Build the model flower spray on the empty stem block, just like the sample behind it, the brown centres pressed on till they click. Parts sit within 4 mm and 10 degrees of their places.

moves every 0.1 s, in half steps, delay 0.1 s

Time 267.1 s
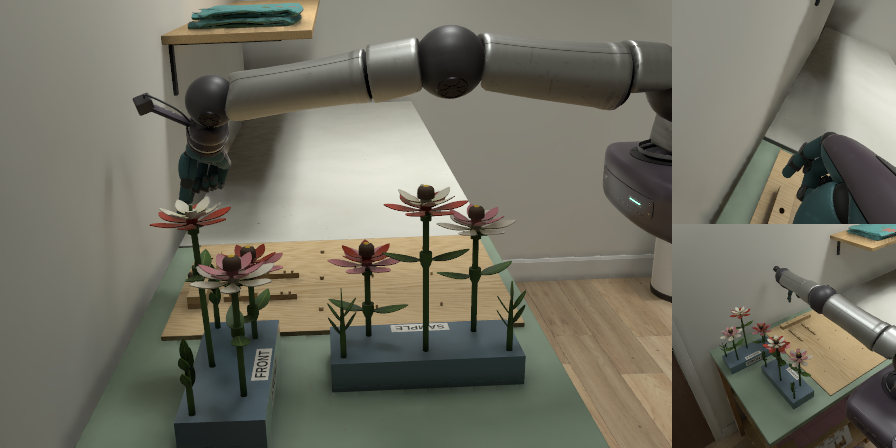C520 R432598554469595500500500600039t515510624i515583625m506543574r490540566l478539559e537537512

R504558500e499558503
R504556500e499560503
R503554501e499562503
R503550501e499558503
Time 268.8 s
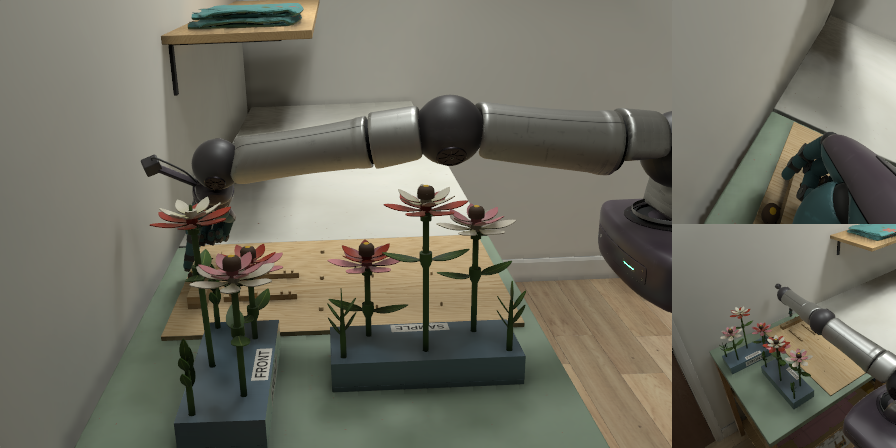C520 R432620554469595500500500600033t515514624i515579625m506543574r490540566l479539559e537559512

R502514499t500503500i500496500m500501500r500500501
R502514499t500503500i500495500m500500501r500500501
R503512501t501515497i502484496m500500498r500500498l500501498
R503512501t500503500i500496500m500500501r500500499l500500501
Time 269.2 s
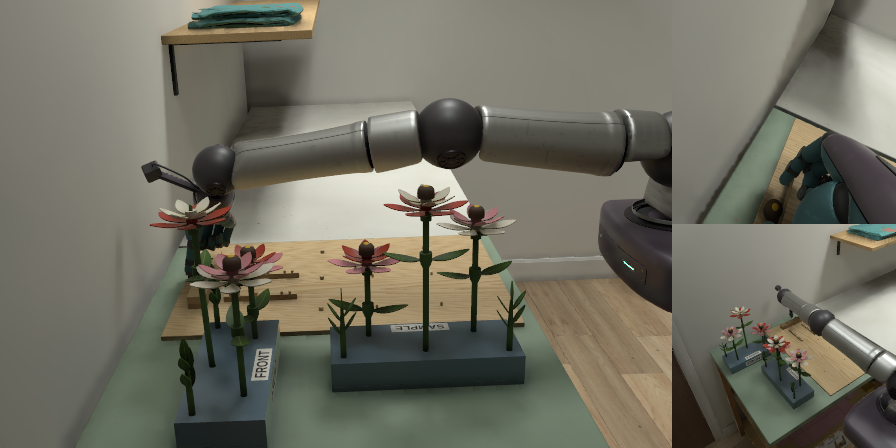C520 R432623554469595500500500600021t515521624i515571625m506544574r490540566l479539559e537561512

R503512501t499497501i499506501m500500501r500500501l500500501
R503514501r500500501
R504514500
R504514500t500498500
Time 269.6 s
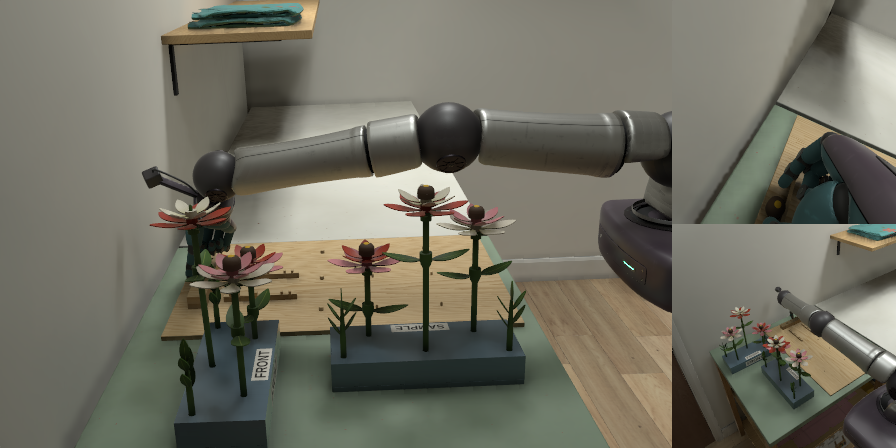C520 R432625554469595500500500600022t515521625i515572626m506543574r490540566l479539560e537562512

R504512500
R503508501
hold
hold
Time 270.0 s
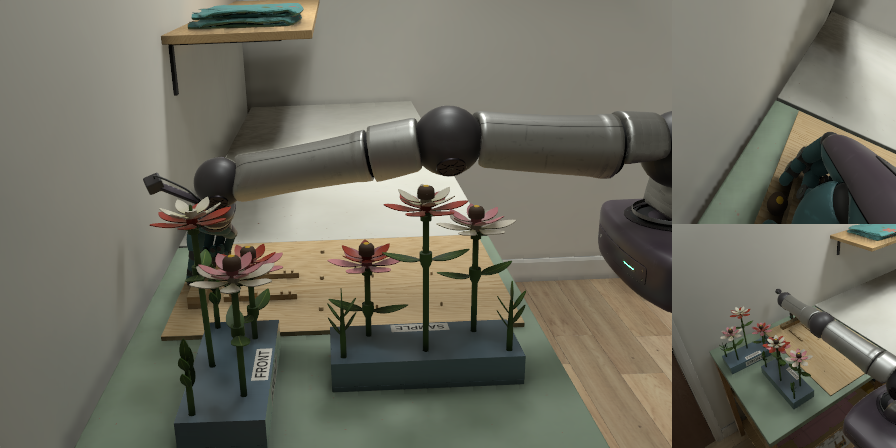C520 R432627554469595500500500600023t515520624i515573626m506543574r490540566l479539560e537563512

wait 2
Rt500509500i500491500
Rt500513500i501487500
Rt500513500i501487500
Rt499511500i500493500
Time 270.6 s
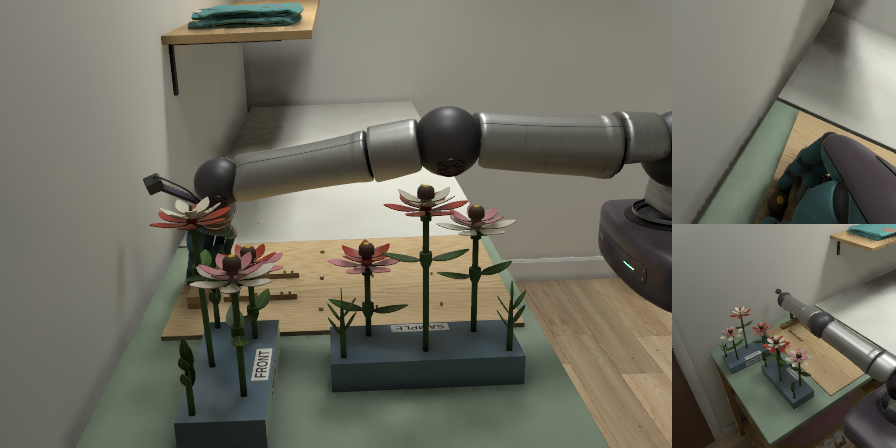C520 R432627553469595500500500600011t516528625i516564626m506543574r490540566l479539560e537563512

Rt499500499i500498499
Rt500504498i501493498m500500499r500500499l500500499
Rt500506497i501490497m500500497r500500497l500500497
Ri501492498
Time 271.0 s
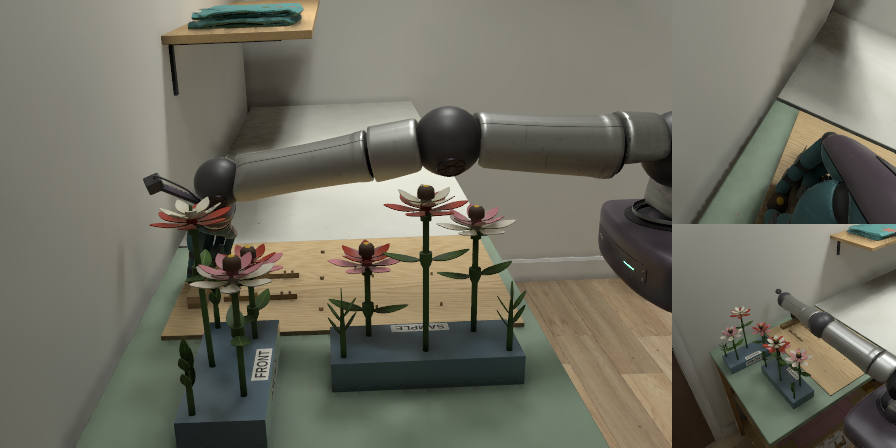C520 R432627554469595500500500600008t516530624i516561626m506544574r490540566l479539559e537563512

Rt500508498m500500497r500500497
Rm500500497r500500497l501501498
Rm500500497r500500497l501501498
hold
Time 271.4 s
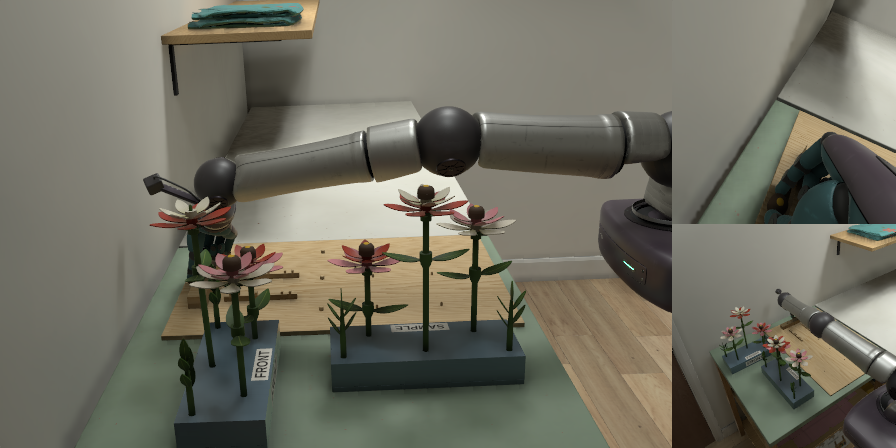C520 R432628554469595500500500600008t516530624i516560626m506544569r490540561l479540555e537563512

Ri501493498m500500497r500501497l500500498
hold
hold
R503494501m500500497r499501499l500501498
R501486502t500507498i501494498
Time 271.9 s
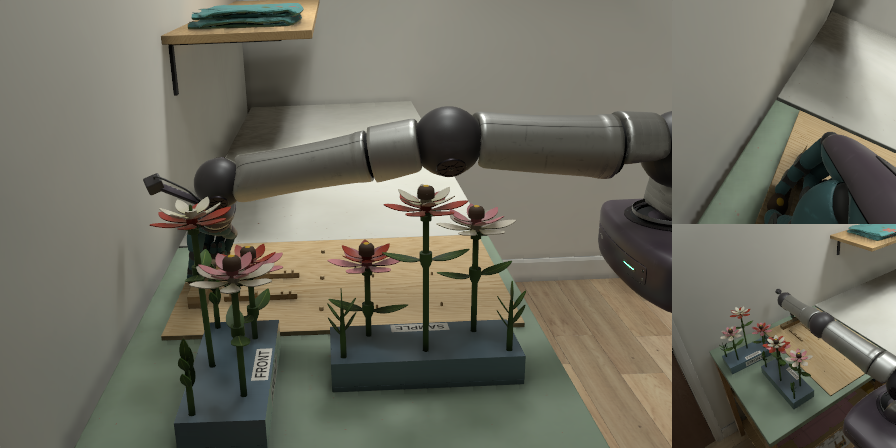C520 R432627554469595500500500600008t515530624i516560626m506544566r490541558l479540553e537563512

R501474502r499501499l500501499
R503464501t500505499i500496499m500500501r500501500l500500501
R503458501m500500502r500500501
R504458499t501505499r500500502l501499502
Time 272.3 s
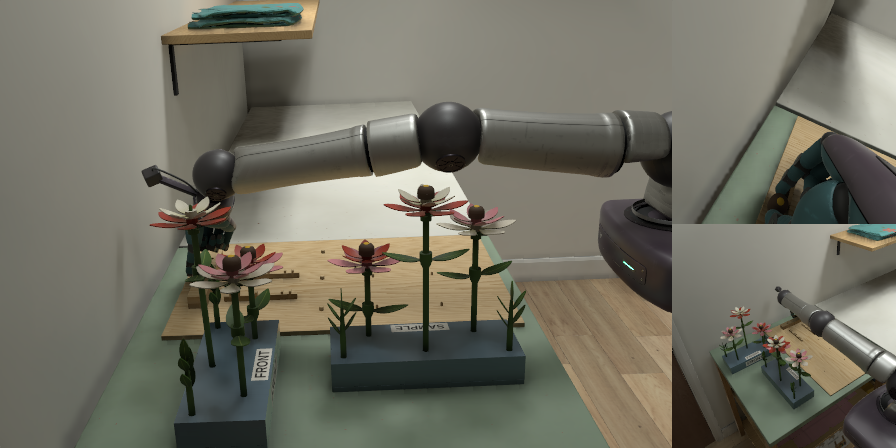C520 R432623554469595500500500600008t515530624i515561626m506544566r490542558l478541553e537561512

R502468499m500500502
hold
hold
hold
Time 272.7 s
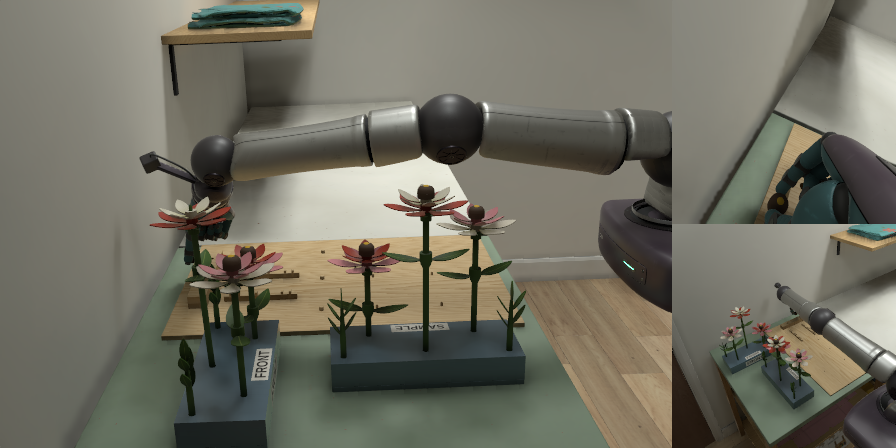C520 R431619553469595500500500600008t516530624i515561626m507544567r490542560l479540554e537559512

hold
R508484486500494500500
R511466468500486500500
R516440440498476501500
R521422421498470501500
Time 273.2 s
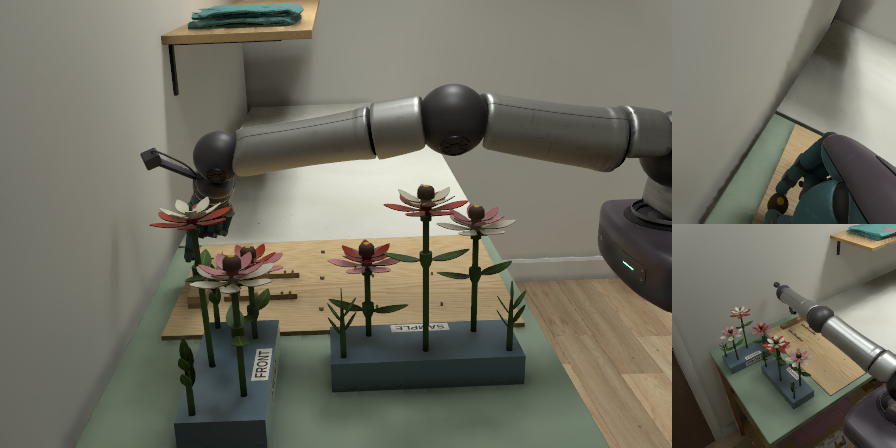C520 R433614549469595498494500600008t516530624i515561626m507544567r490542560l479540554e539551506

R525408407498464501500
R528400399500462500500
R528396395500460500500
R528394393500458500500
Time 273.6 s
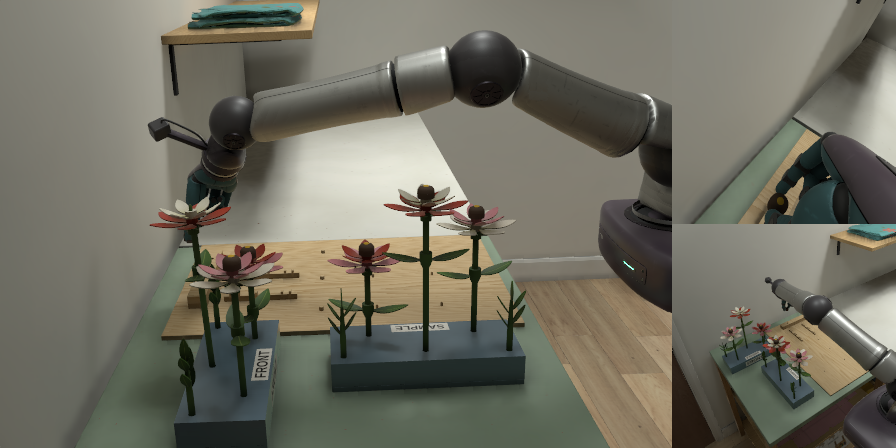C520 R437598532470595491472500596008t516530624i515561626m507544567r490542560l479540554e549532496

R528394395497458499500
R527394396497458499500
R527396396498458501500
R526398394498458501500
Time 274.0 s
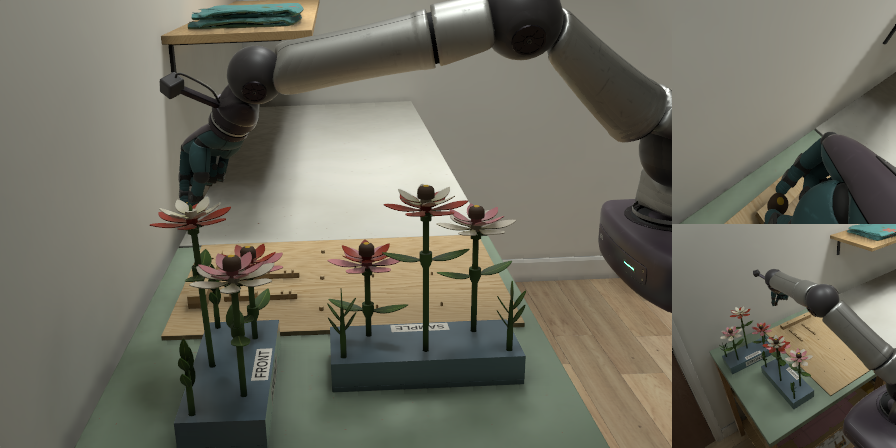C520 R441580513474595483449501586008t516530624i515561626m507544567r490542560l479540554e559518493

R529402391498458501500
R529406386497456499500
R530414382498454501500
R530428377498452501500
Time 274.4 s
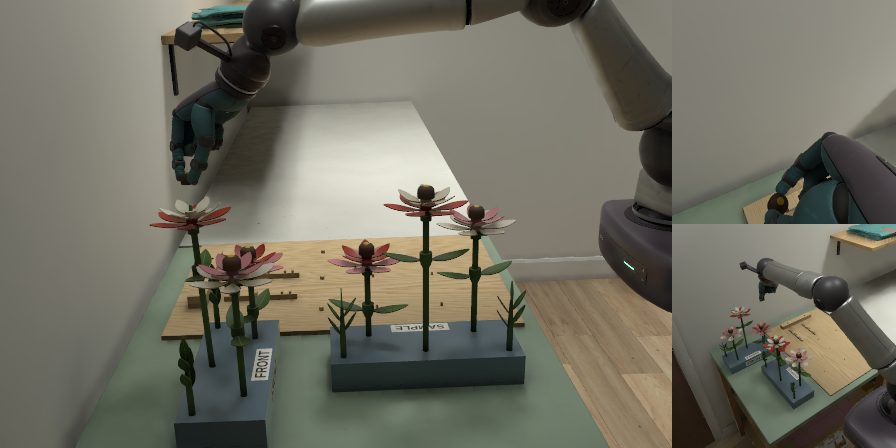C520 R446564492479595476428502569008t516530624i515561626m507544567r490542560l479540554e568509493

R532452376498452501500t500504499i501494498m500500501r500500501
R530478382497454499500
R523504410498464501500
R515522443498476501500
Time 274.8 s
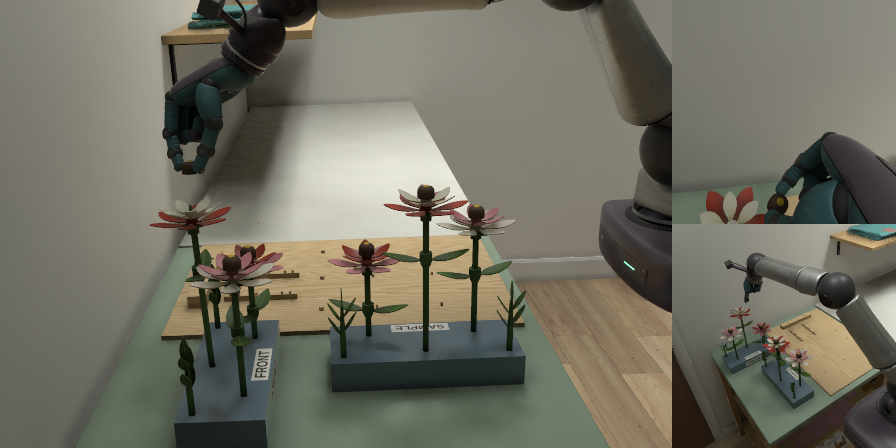C520 R451558472486595471412502548008t515529624i516561625m507544568r490541561l479540555e571506493

R508522476
hold
hold
hold
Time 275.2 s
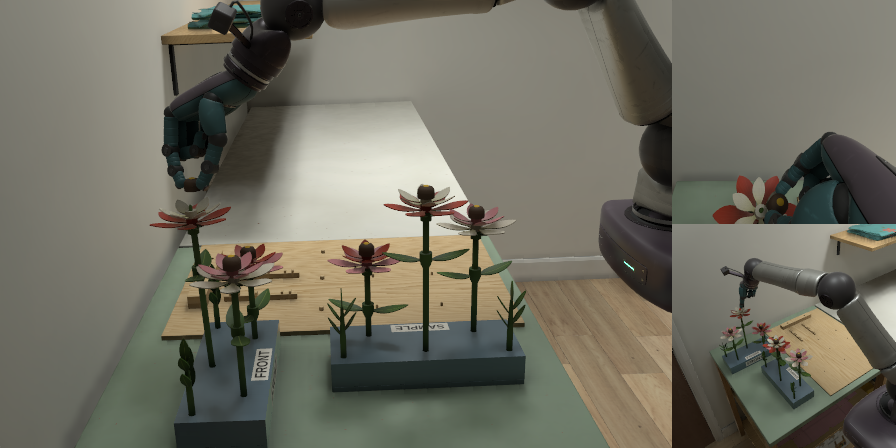C520 R452561468488594469410502543008t515529624i516561625m507544568r490541561l479540555e572506492

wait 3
R501496504
hold
R501498504
hold
hold
R503498501
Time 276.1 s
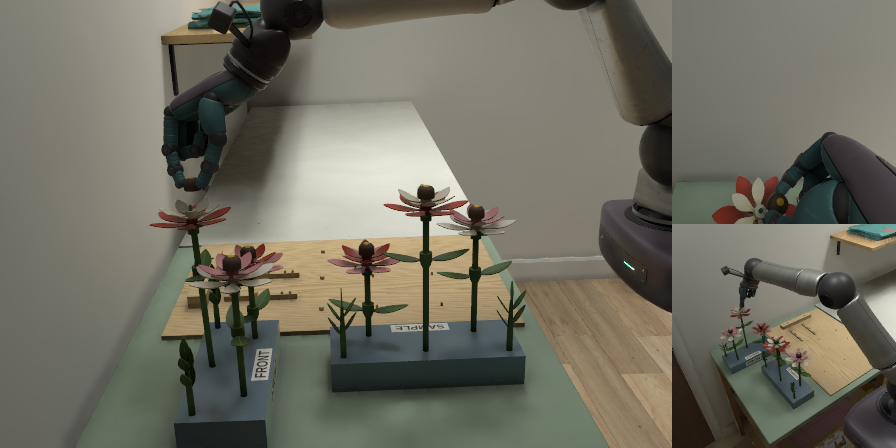C520 R452561468488594469410502543008t515529624i516561625m507544568r490541561l479540555e572506492

R501500497499500498500
R500502494
R498504490499500496500
R498504490
R501504491
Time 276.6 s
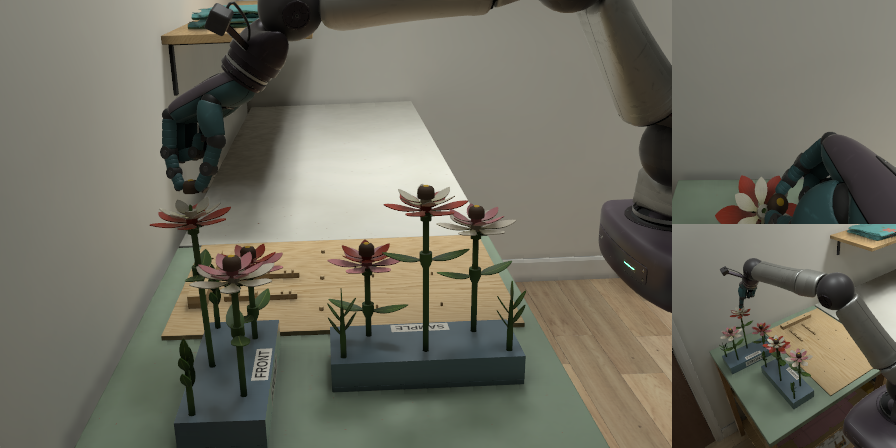C520 R451562467489594469410504543008t515529624i516561625m507544568r490541561l479540555e570507492

R502504493499500498500
R502506493
R500508496
R502510499
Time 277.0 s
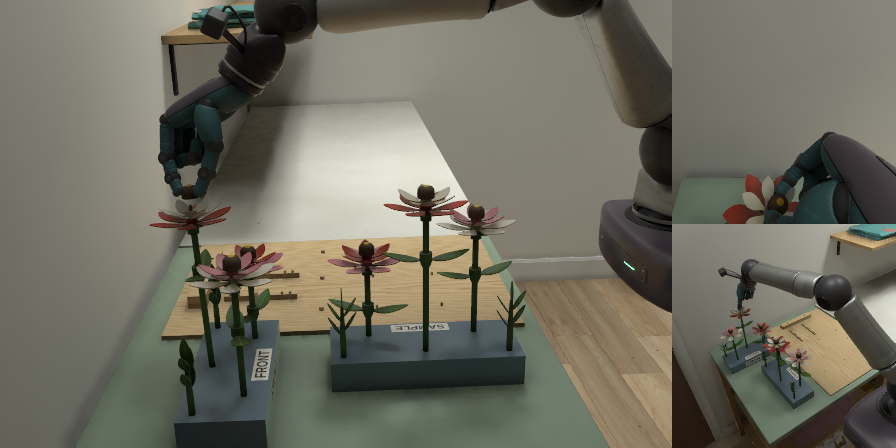C520 R451563465490595469410505543008t515529624i516561625m507544568r490541561l479540555e569508491

R503510501
R503510501
R503512501
R503512501
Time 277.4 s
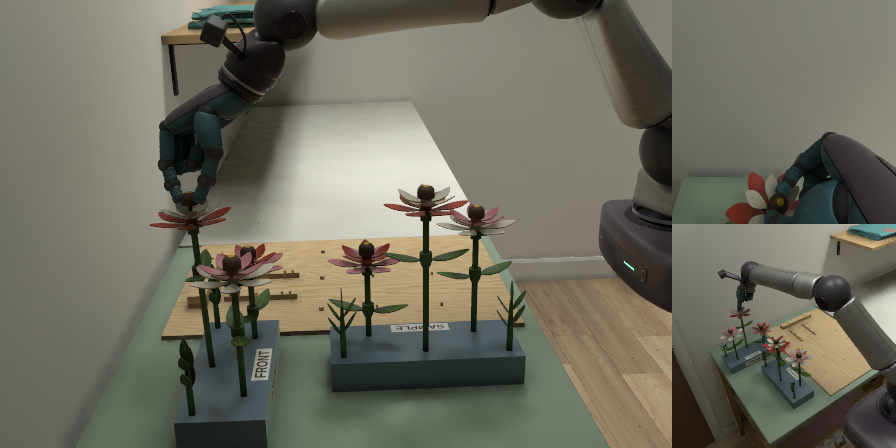C520 R451565465490594469410505543008t515529624i516561625m507544568r490541561l479540555e569508491

R503510503
hold
hold
hold
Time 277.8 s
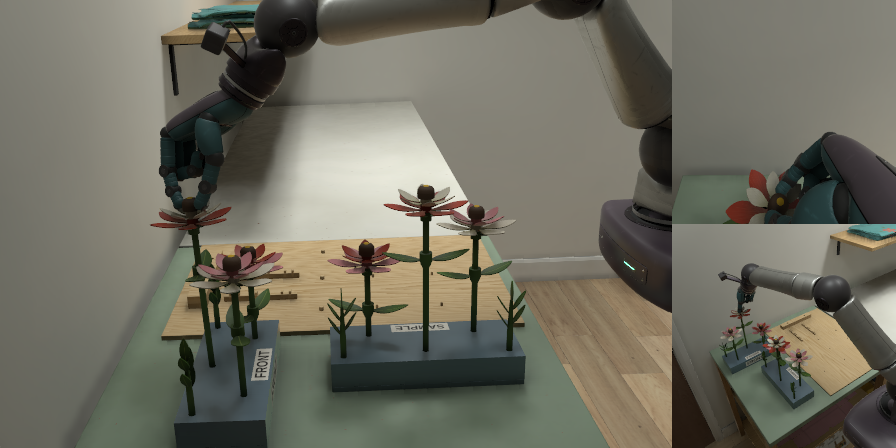C520 R451567465490594469410505543008t515529624i516560625m507544568r490541561l479540555e569508491

R506500498t501506499
R509498495t501507499i501494499m500500499r500500499
R512496491i501493498l500500499
R512496491t501508498m500500498r500501498l500501499
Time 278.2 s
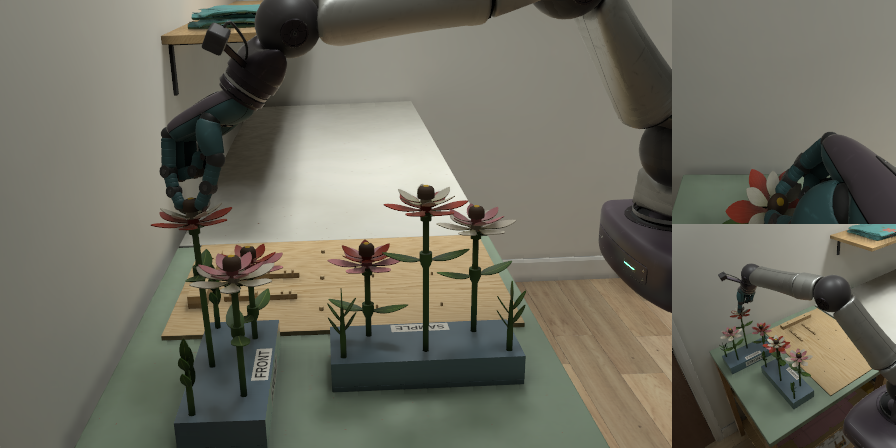C520 R452567464490594469410505543008t516530624i516561626m507544568r490541560l479540554e570508490

R511498496t501507498
R506498500t500505499i500496499r500500499
Rm500500501
Rr500499501l500499501
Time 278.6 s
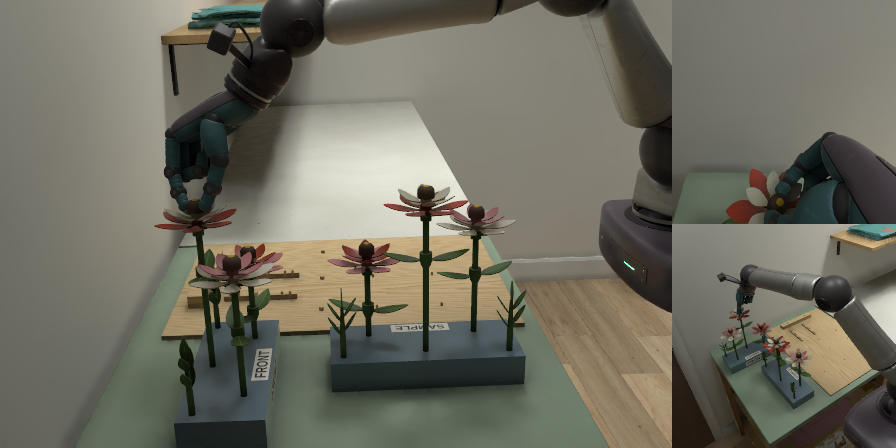C520 R453566463490594469410505543008t515529625i515561625m507544567r490542559l478541553e571508490

hold
Rt501504499i501497499
Rt500501500i500499500l500501500
Rt500499500i500501500r500501499l500501499
Rt500497500i499503500m500500499
Rt500495500i499505500
Rt500495500i500507500m500500502r500499503l500500502
Rt500498500i500505500r500498503
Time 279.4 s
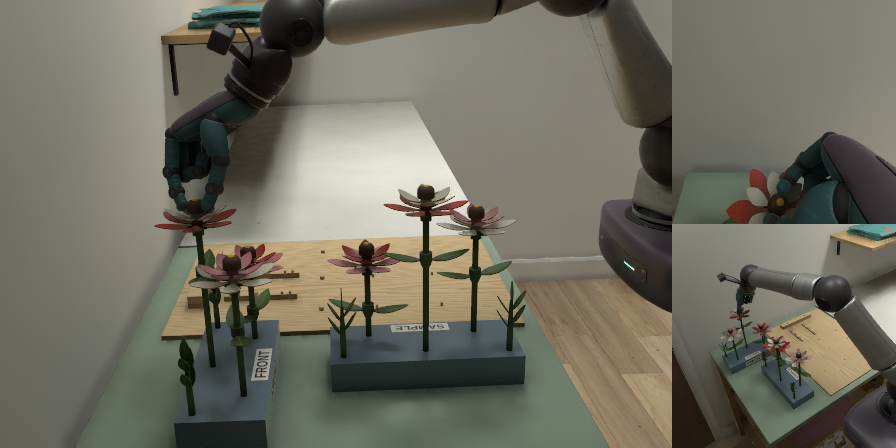C520 R453567463490595469410505543015t515525625i515566626m507544567r490542559l478541554e571508490

Rr500498504l501498503
Rt500501500m500500502r500499503l501498503
Rm500500502l501499503
R503496503r500500502
R503492503m499500502r500500502l500500502
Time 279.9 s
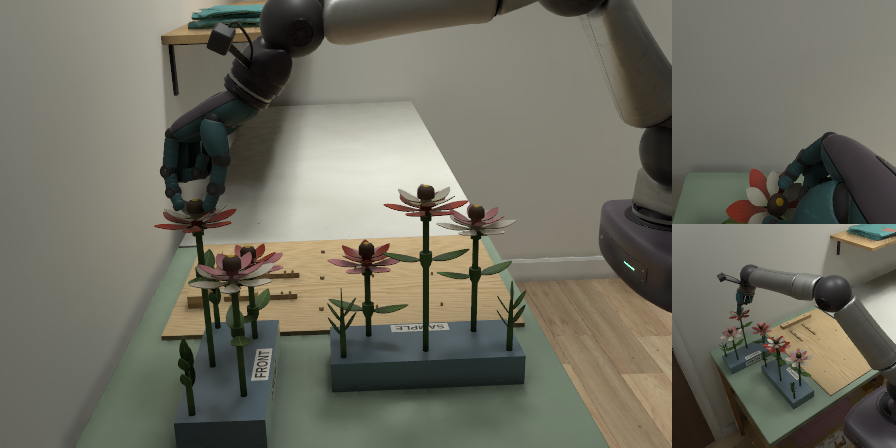C520 R453567463490595469410505543017t515525625i515569626m507544570r490540564l479539558e571508490

R503484503m499500502
R505466502m500500502
R513450506m500500502
R546440514m500500502
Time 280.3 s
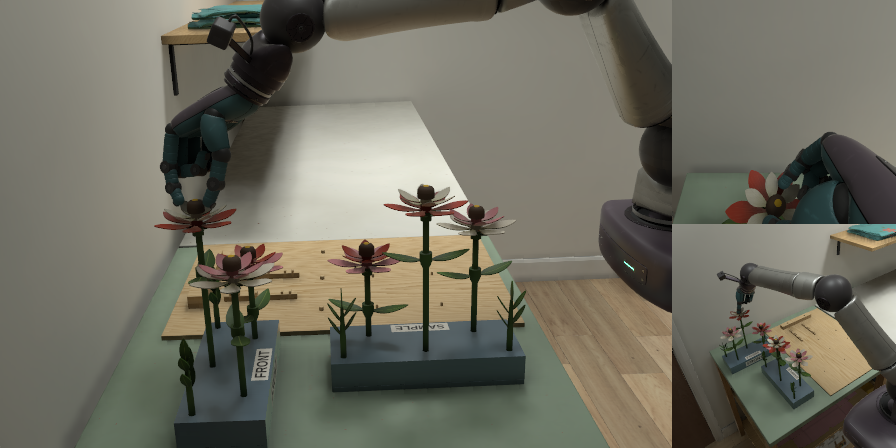C520 R453563463490594469410505543017t515525625i515569626m506543572r490540566l479539560e572506491

R583440526
R613440534
R628442537
R631444540
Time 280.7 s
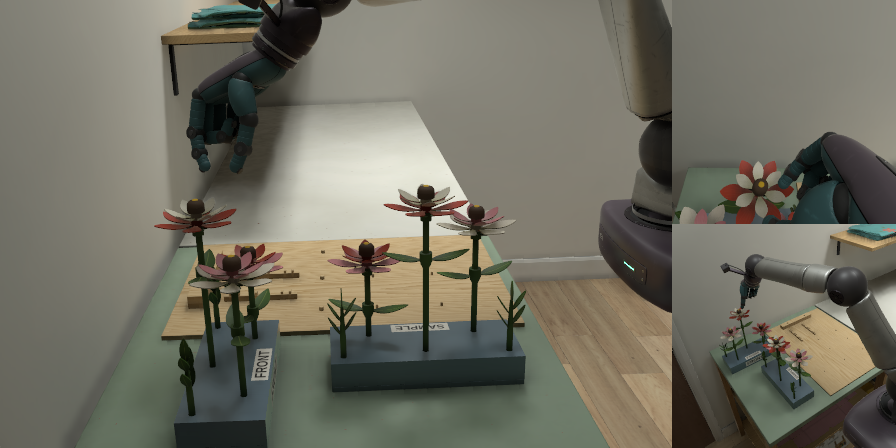C520 R467553467490594469410504543017t515525625i515569626m506543574r490540566l479539560e588495496

R631446540
R624448538
R614454536501500497500
R591462530
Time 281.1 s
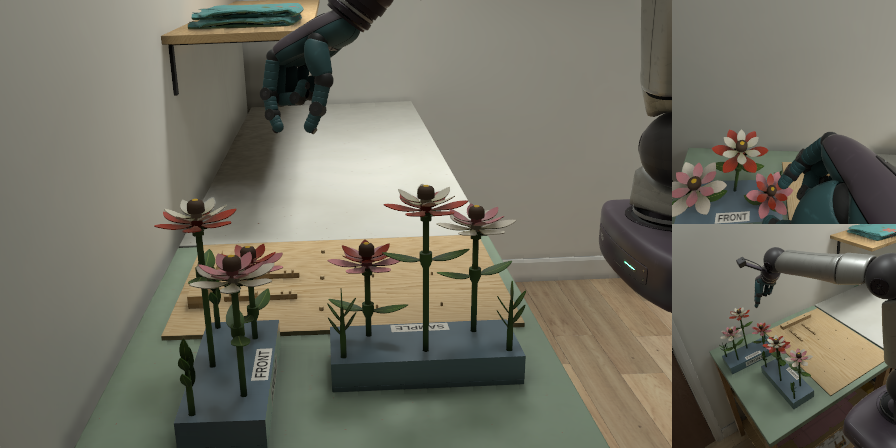C520 R489544474489594469410504543017t515525625i515569626m506543574r490540566l479539560e608486506

R566472522
R537484514
R517492506
hold
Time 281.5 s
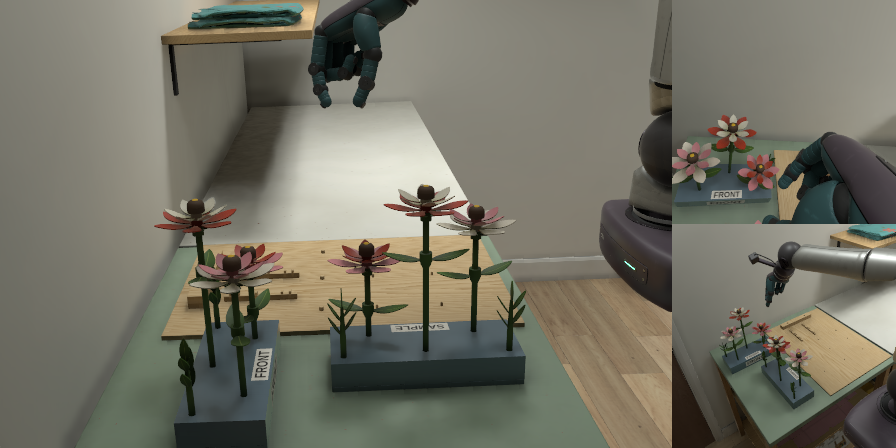C520 R500540477490595469410505543017t515525625i515569626m506543574r490540566l479539560e615485511

hold
hold
hold
hold
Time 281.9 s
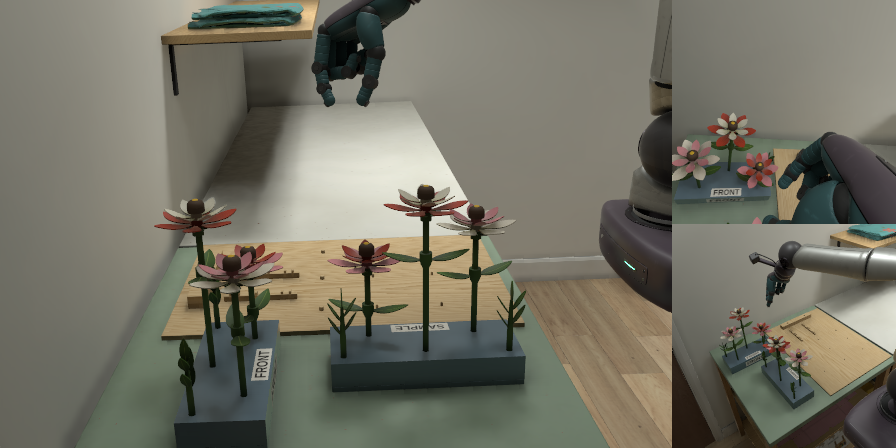C520 R500539477491595469410505543017t515525625i515569626m506543574r490540566l479539560e615485511

hold
hold
hold
hold
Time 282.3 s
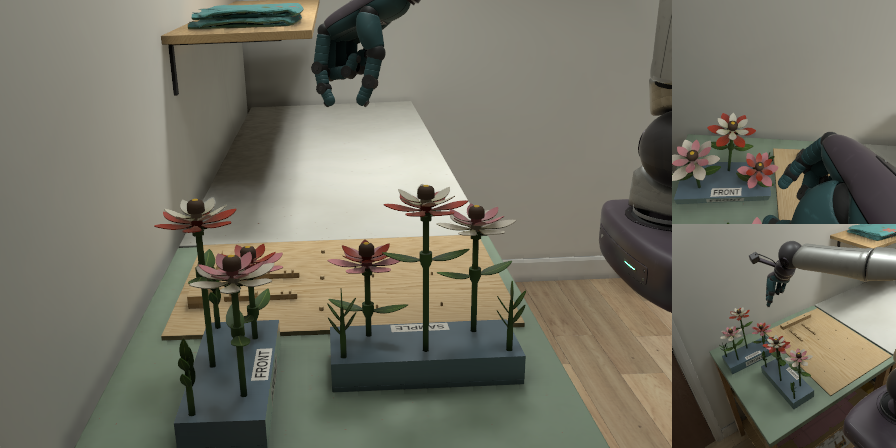C520 R500539477491595469410505543017t515525625i515569626m506543574r490540566l479539560e615485511

done
